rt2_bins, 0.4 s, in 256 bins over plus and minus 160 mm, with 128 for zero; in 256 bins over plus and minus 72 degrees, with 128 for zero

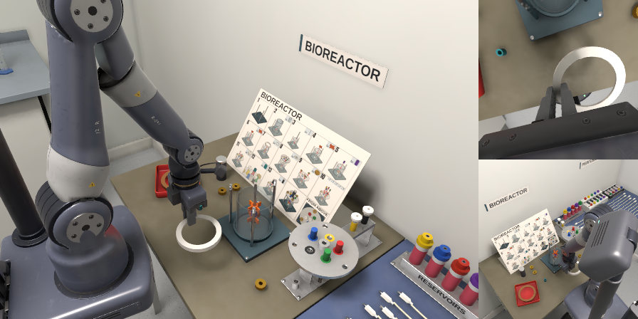R 294 56 112, 0 0 -100, 17 -99 0, 12. Base. Camera 132 -557 772, 35 72 -60, 91 -42 2

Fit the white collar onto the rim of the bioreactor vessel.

0 144 132 185 128 128 128 233 128 128 128
